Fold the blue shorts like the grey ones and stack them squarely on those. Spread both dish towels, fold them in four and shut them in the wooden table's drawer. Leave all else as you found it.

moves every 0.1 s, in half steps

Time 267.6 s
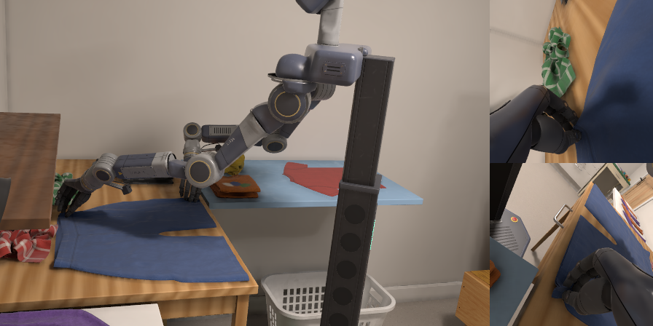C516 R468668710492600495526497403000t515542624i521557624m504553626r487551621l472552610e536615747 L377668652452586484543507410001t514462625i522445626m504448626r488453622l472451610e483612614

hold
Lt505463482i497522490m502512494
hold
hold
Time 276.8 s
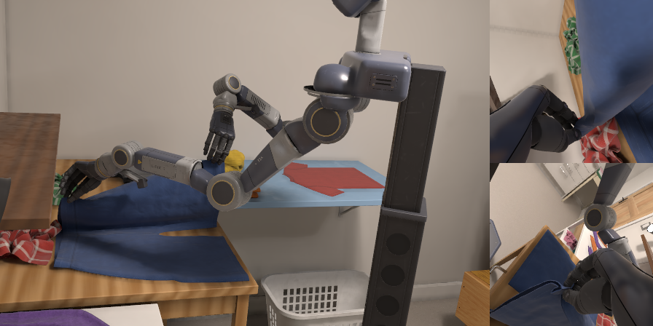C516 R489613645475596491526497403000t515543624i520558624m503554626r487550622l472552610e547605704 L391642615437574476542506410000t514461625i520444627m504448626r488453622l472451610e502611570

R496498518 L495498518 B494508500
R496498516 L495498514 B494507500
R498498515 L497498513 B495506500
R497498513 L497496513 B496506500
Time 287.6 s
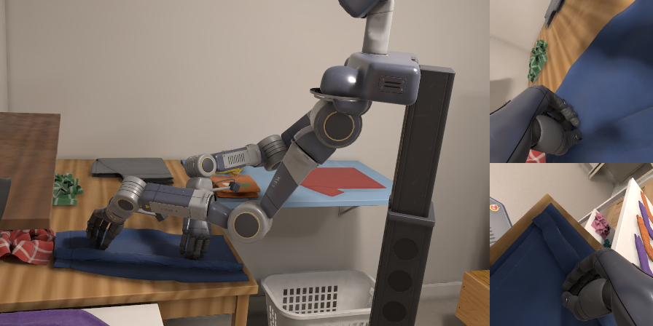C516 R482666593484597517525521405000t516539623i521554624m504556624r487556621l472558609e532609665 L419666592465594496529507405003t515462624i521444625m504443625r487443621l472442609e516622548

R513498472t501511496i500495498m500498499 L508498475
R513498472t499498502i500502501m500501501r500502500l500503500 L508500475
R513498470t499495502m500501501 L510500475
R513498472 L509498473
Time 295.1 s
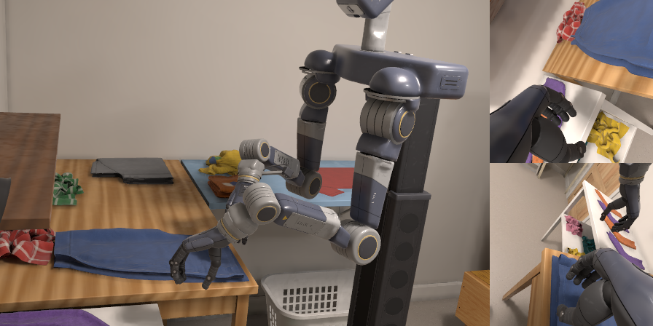C516 R513651596497600502484502401040t515519624i521574625m504574625r487575621l472577609e561634674 L486650528488598485596508474040t514480624i521426625m504426625r488425622l473423609e580632558

R477498546497528495500 L519496524504488499500
R479500543495530497500 L521502534503488497500
R481506538498530501500 L527506547506488498500
R485510535499528502500 L529508554506488500500
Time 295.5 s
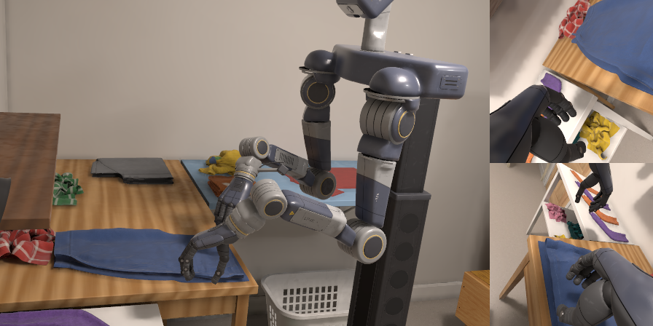C516 R507651606500600499459499409040t515519624i521574625m504574625r487575621l472577609e571633672 L491651536491599489599507486040t514480624i521426625m504426625r488425622l473423609e585633564

R484510533499528502500 L530510558504488501500
R484508533499530502500 L530510558504488499500
R484510533499530502500 L530510558506488498500
R484510533499528502500 L530510556506488500500
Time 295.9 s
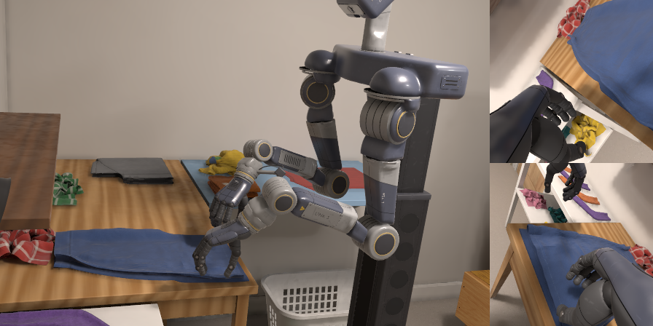C516 R504653614498600498440497420040t515519624i521574625m504574625r487575621l472577609e581631671 L498653548492599492600507496040t514480624i521426625m504426625r488425622l473423609e595633572

R484510533499528502500 L530510556504490501500
R484510533499528502500 L530510556504490501500
R484510531499528502500 L530510556506488498500
R484510533499530502500 L530510556506488498500
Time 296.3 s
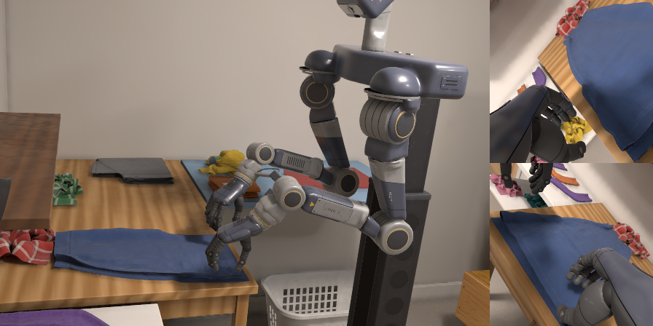C516 R500656621496600497424496435040t515519624i521574625m504574625r487575621l472577609e588629668 L504656561493600495600507505040t514480624i521426625m504426625r488425622l473423609e606631578

R486510533499530502500 L530510556504488501500
R486508533499528502500 L530510558504488501500
R486508533499528502500 L530510558506488500500
R490508523499522502500 L522506542
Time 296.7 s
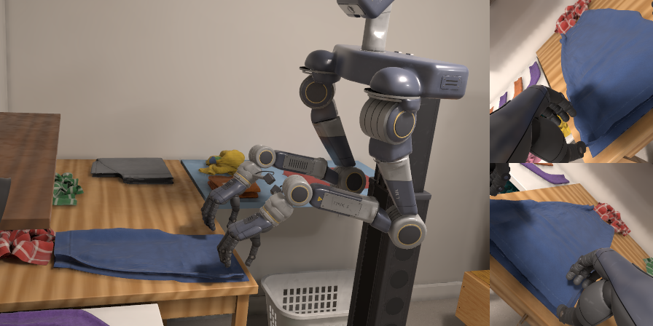C516 R496658628494600497411494454040t515519624i521574625m504574625r487575621l472577609e593626666 L511658574493600498599508514040t514480624i521426625m504426625r488425622l473423609e616628582

R496504509 L511502518502498499500
hold
hold
hold
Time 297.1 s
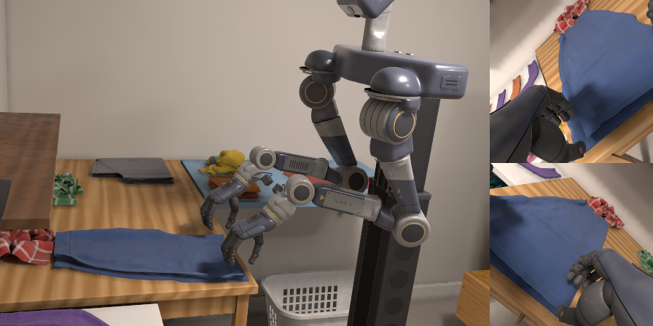C516 R495659629494600497410493458040t515519624i521574625m504574625r487575621l472577609e593626665 L512658576493600499599507515040t514480624i521426625m504426625r488425622l473423609e617627582

hold
hold
R500498500 L501502498
hold
hold
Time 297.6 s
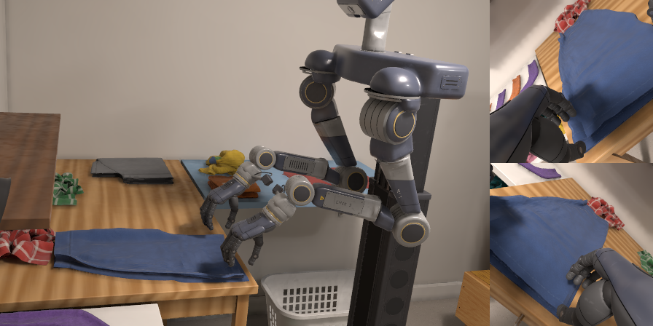C516 R495658629494600497410493458040t515519624i521574625m504574625r487575621l472577609e593626665 L512659576493600499599507515040t514480624i521426625m504426625r488425622l473423609e617627582

R502502499 L500502500
R502510499 L502510499
R502518499 L502516499
R502522501 L502520499
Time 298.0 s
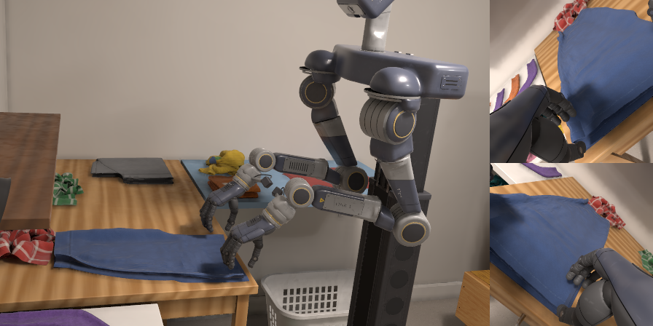C516 R495661629494600497410493458040t515519624i521574625m504574625r487575621l472577609e594626665 L512661575493600499599507515040t514480624i521426625m504426625r488425622l473423609e617627583

R502522501 L502522499
R502522499 L504522499
R502520499 L504520499
R502514501 L502516499
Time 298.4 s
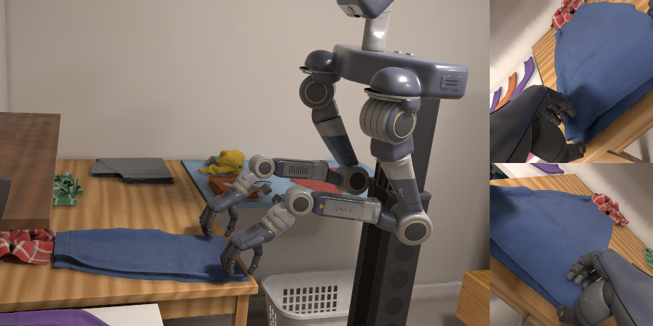C516 R495666629494600497410493458040t515519624i521574625m504574625r487575621l472577609e595625665 L512666575493600499599507515040t514480624i521426625m504426625r488425622l473423609e619626583

R502512501 L500510500
R500508500 L500508500
R500508500 L502508499
R500508500 L502508501
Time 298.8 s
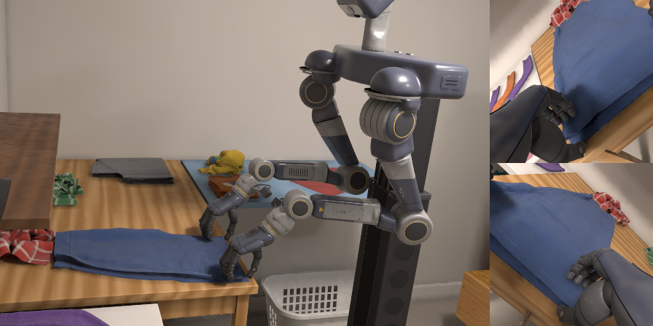C516 R495668629494600497410493458040t515519624i521574625m504574625r487575621l472577609e595625665 L512668575493600499599507515039t514480624i521426625m504426625r488425622l473423609e619626584

R502508499 L502508501
Lt501501500
hold
Rt501500501 L500508500
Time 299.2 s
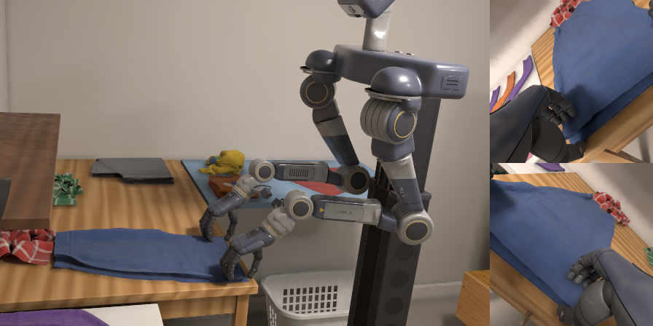C516 R495668629493600497410493458040t514520624i521574625m504574625r487575621l472577609e595625665 L512668575493600499599507515039t514480624i521426625m504425625r488425622l473423609e619626583

hold
Rt501504500i500496500m500496500r500496500l500496500 Lt501497500i500504500m500504500r500504500l500503500
R498508501t501505500i500495500r500495500 L498508501t501496500m500505500r500505500l500504500
R496508499i500495500m500495500l500495500 L496508501i500504500m500505500r500505500l500504500
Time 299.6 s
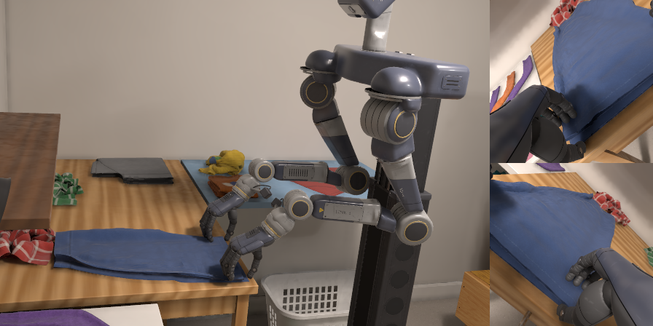C516 R495668629493600497410493458036t515520625i521571626m504571625r487571621l472574609e595625665 L512668575493600499599507515037t514480624i521428625m504429625r488429622l473426609e618626583

R495506497t500505500i500495500m500495500r500495500l500495500 L496508499i500505500m500505500r500505500l500504500
R495506497t500506500i500494500m500495500r500496500l500495500 L494508500t501495500m500505500r500505500l500505500
R493506498t500506500i500494500m500495500r500495500l500495500 L494508500i500505500m500505500r500505500l500505500
R495506497t500506500i500494500m500495500r500495500l500495500 L496508499t501500500i500505500m500505500r500505500l500505500
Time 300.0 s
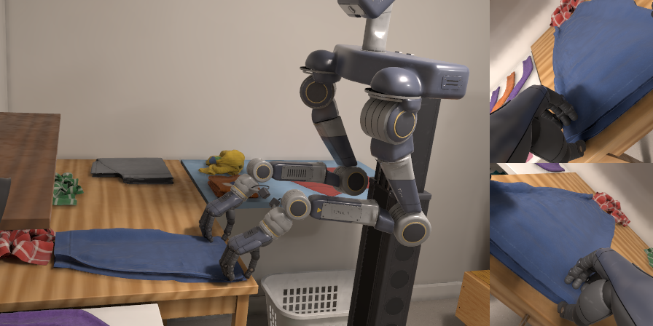C516 R494668629493600497410493458027t515524625i521566626m504566625r487565621l472567609e593626666 L511668575493600499599507515030t515479624i521433625m504434625r488435622l473432609e617627583

R495506497t500507499i500493499m500495500r500495500l501494500 L496508499t500501500i500505500m500505500r500505500l500505500
R495506497t500507499i500493499m500495500r500495500l501494500 L494508500i500505500m500505500r500505500l500505500
R495506497t500507500i500493500m500495500r500495500l500494500 L496508499i500505500m500505500r500505500l500505500
R496506499m500495500r500495500l500494500 L496508499i500505500m500505500r500505500l500505500
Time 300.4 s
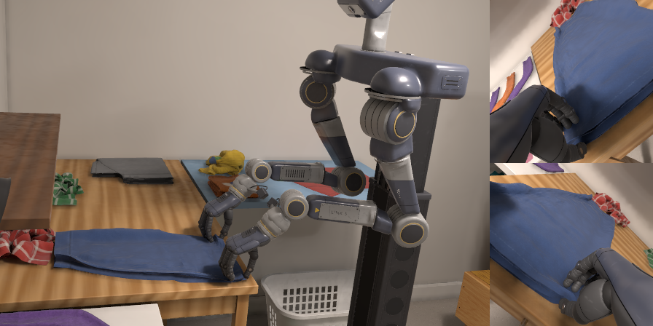C516 R492668628493600497410492458015t515529625i521559626m504560625r487559621l472560609e592627666 L509668575493600499599507515028t515482625i521439626m504439626r488441622l472438609e616628582

R498506499t500506500i500494500m500495500r500495500l500494500 L496508499i500505500m500505500r500505500l500505500
R498506499t500508499i500493499m500495500r500495500l500494500 L496508499i500505500m500505500r500505500l500506500
R496506499t500509499i500492499m500495500r500495500l500494500 L496508499i500506500m500505500r500505500l500506500
R495508497t500509499i500492499m500495500r500495500l500494500 L498508501i500506500m500505500r500505500l500506500
